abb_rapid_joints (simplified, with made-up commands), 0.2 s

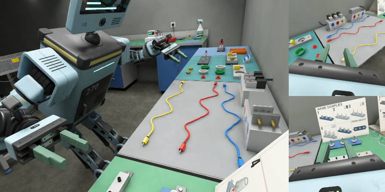R joints -12 52 60 137 -133 38 24, 446 -506 145, 99 -7 -15, -7 -100 6, 46. L joints 22 70 26 136 -103 48 -8, 487 318 133, 79 -47 -40, -59 -75 -28, 46. Torso joints 322. Base. Camera 708 -688 374, -40 82 -41, 91 39 -11
T_ROB_R: MoveAbsJ [-11.7,52.5,60.3,137.3,-132.7,38.1,24.4], v10, fine, tool0;
T_ROB_R: g_MoveTo 46.0;
T_ROB_L: MoveAbsJ [22.1,70.4,26.3,136.0,-103.5,48.1,-7.9], v10, fine, tool0;
T_ROB_L: g_MoveTo 45.5;
Set_torso [321.5];
Set_base [0.0,0.0,0.0];

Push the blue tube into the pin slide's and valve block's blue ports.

T_ROB_R: MoveAbsJ [-0.9,52.0,47.4,137.2,-144.7,41.7,36.3], v300, fine, tool0;
T_ROB_L: MoveAbsJ [26.1,71.3,19.3,136.7,-117.6,47.5,9.1], v150, fine, tool0;
